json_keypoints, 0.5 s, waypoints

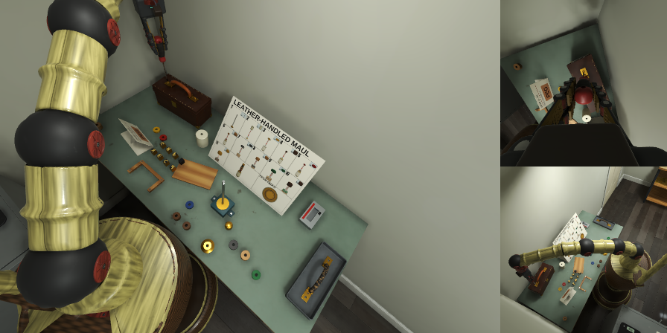R 830 184 306, -1 1 -100, 73 -68 -1, 31. Base. Camera 54 -276 886, 50 0 -87, 20 -97 12
{"arm": {"points": [831.1, 183.6, 426.2, 811.9, 201.6, 306.4, 849.0, 167.0, 306.0]}, "base": [0.0, 0.0, 0.000]}

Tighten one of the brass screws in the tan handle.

{"arm": {"points": [828.4, 184.8, 426.3, 808.5, 177.6, 306.4, 846.9, 193.1, 306.2]}}
